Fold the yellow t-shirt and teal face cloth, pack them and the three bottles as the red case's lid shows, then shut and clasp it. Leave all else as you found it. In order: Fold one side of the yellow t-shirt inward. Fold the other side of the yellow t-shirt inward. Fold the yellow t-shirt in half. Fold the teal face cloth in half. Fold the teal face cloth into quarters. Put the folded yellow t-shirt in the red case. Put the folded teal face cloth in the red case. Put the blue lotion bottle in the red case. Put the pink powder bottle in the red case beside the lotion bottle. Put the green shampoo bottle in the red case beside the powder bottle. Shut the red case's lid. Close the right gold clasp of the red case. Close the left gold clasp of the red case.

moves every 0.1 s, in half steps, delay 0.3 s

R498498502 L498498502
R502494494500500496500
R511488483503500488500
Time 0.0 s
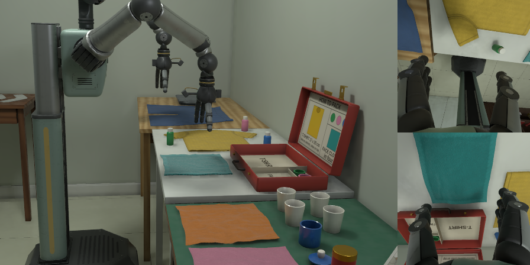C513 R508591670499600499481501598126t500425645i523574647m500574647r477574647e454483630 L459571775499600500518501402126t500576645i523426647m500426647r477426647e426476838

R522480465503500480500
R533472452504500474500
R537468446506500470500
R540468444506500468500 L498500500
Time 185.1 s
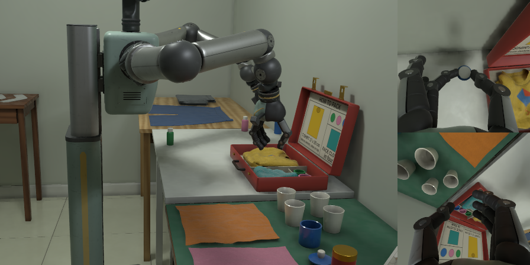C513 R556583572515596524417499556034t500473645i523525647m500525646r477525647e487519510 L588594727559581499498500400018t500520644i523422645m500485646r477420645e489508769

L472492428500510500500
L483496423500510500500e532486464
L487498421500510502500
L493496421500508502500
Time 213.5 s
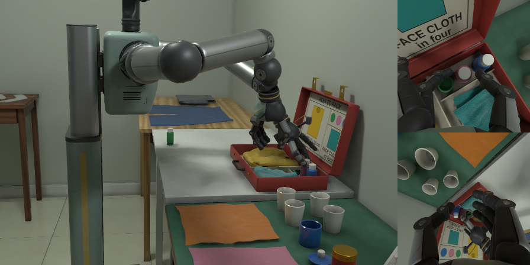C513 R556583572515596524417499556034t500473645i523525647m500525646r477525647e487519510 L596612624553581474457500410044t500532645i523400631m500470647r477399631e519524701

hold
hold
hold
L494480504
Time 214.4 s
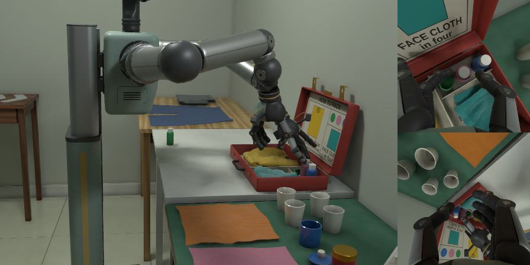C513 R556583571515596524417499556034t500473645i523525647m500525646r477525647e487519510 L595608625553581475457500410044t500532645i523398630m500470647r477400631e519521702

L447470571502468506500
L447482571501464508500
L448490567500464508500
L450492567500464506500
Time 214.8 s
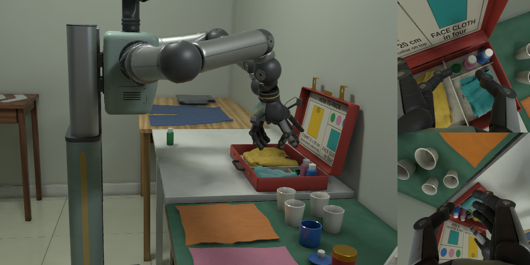C513 R556583572515596524417499556034t500473645i523525647m500525646r477525647e487519510 L586596635554583483471500404044t500532645i523398630m500470647r477400631e518512711

L452492565500464506500e493480516
L450492565500462508500e490462505
L450494565500462508500e486450499
L452494563501464508500e482446495
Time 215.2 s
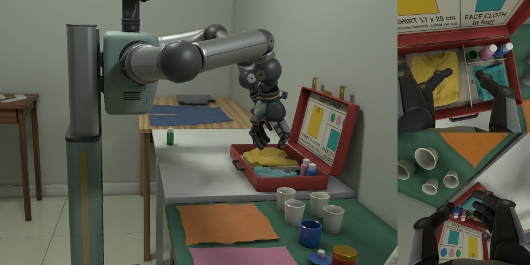C513 R556583572515596524417499556034t500473645i523525647m500525646r477525647e487519510 L575594649553585497497499400044t500532645i523398630m500470647r477400631e516508718

L452496563500464508500e480446493
L452496561500464506500e478448493
L452498559500464506500e479450491
L452498557500462506500e484466497
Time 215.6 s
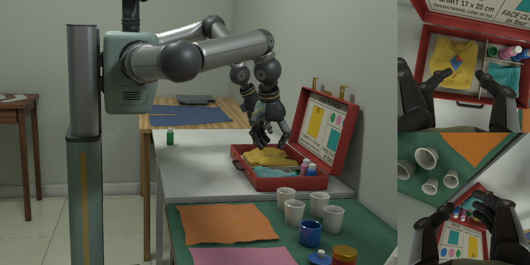C513 R556583572515596524417499556034t500473645i523525647m500525646r477525647e487519510 L564592665546588512528499404044t500532645i523398630m500470647r477400631e512495720

L452498557500462504500e488476503
L452500557500464502500e486474501
L452500555500464502500e484472499
L452500555500464502500e482470497
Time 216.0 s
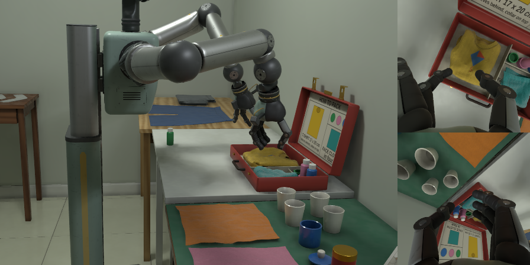C513 R556583572515596524417499556034t500473645i523525647m500525646r477525647e487519510 L554592676539589522551499414044t500532645i523398630m500470647r477400631e508487719

L452500555500462500500e486480505
L455500553500462500500e491494515
L455500553500464502500e495500522
L457500549500466502500e491492515
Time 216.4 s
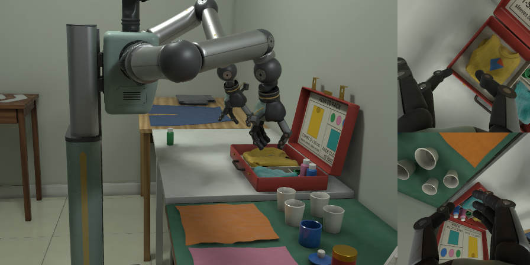C513 R556583572515596524417499556034t500473645i523525647m500525646r477525647e487519510 L544592689531590532572500431044t500532645i523398630m500470647r477400631e505481720

L472500530500478500500e494492502
hold
L496498500
hold
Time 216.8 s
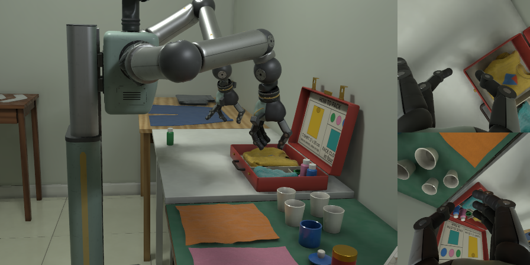C513 R556583572515596524417499556034t500473645i523525647m500525646r477525647e487519510 L534592701520590539589500455044t500532645i523398630m500470647r477400631e502478724

L496500506500498500500
L481500523500486500500
L462500538500470500500
L455502543500464500500
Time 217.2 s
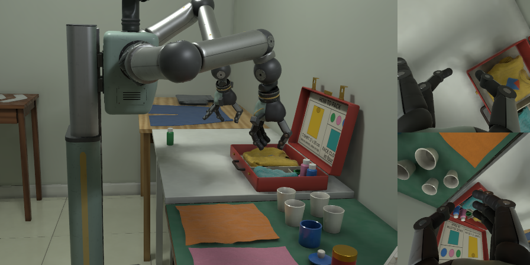C513 R556583571515596524417499556034t500473645i523525647m500525646r477525647e487519510 L533592701520590540590500456044t500532645i523398630m500470647r477400631e502478724

L453502545500464500500e492500526
L455502541500464500500e485486511
L454502537502462500500e486484505
L454502533504462502500e493496510
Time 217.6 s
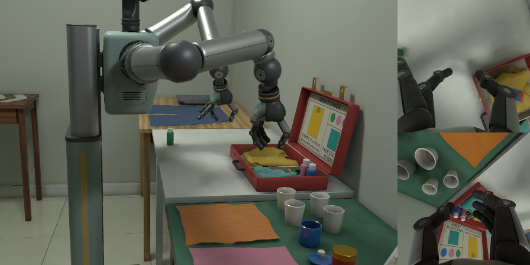C513 R556583572515596524417499556034t500473645i523525647m500525646r477525647e487519510 L525593708511590543597500476044t500532645i523398630m500470647r477400631e500478730

L456504531504464502500e499506516
L456506531504464502500e501510518
L454508529504464502500
L454508527504462502500
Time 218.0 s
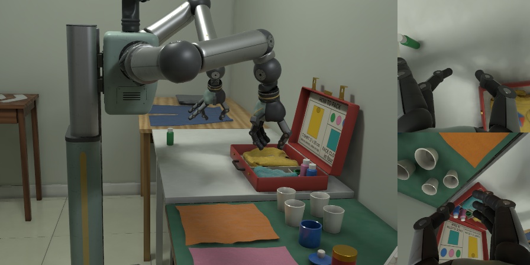C513 R556583571515596524417499556034t500473645i523525647m500525646r477525647e487519510 L517593715500589545600500500044t500532645i523398630m500470647r477400631e498476731

L456508525506464500500
L456508525506464502500
L454510523504464502500
L454512523504464502500
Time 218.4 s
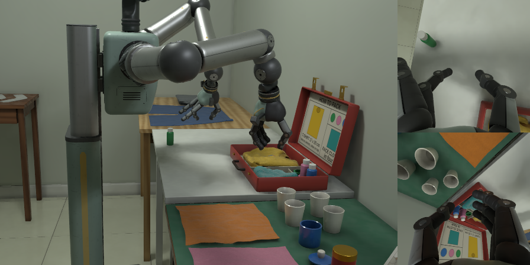C513 R556583572515596524417499556034t500473645i523525647m500525646r477525647e487519510 L507595721486588546596501528044t500532645i523398630m500470647r477400631e498479736

L452512523504464502500
L453512521504464502500e492514532
L451512521504462502500
L451514521504464502500
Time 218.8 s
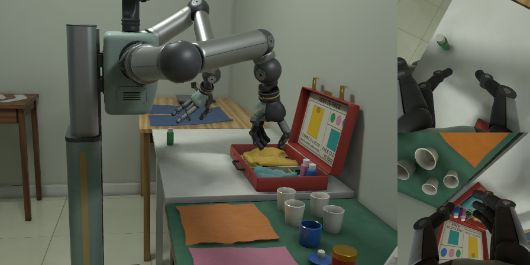C513 R556583572515596524417499556034t500473645i523525647m500525646r477525647e487519510 L497597726472586544585500553044t500532645i523398630m500470647r477400631e497483743

L449518519504464504500
L453518517502466504500
L457516513502470502500e483530545
L465512510502478502500e486526535
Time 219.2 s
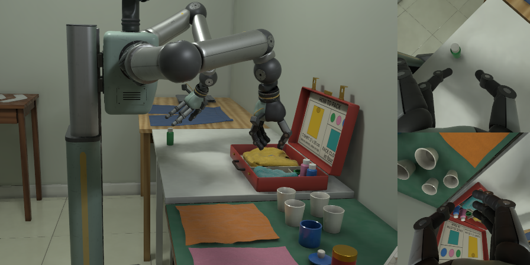C513 R556583572515596524417499556034t500473645i523525647m500525646r477525647e487519510 L485601730458584536564500576044t500532645i523398630m500470647r477400631e494488753

L474508506502484502500
L486504505
hold
hold
